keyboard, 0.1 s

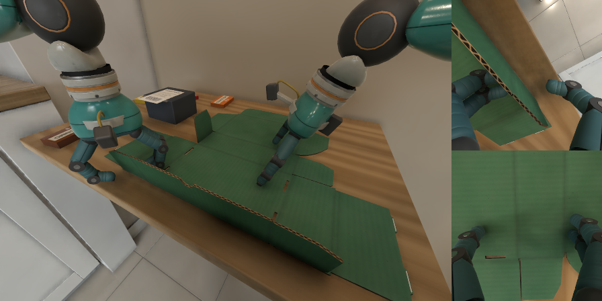R 101 220 290, -31 93 20, 47 -3 88, 119, tips 0 -69 145, 12 67 147, -12 67 146. L -174 220 237, 0 100 -1, -90 0 -43, 48, tips 0 33 130, 12 -32 130, -12 -32 131. Base. Head 12 35. Camera 241, 0 57 82, 100 0 0

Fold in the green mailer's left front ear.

-
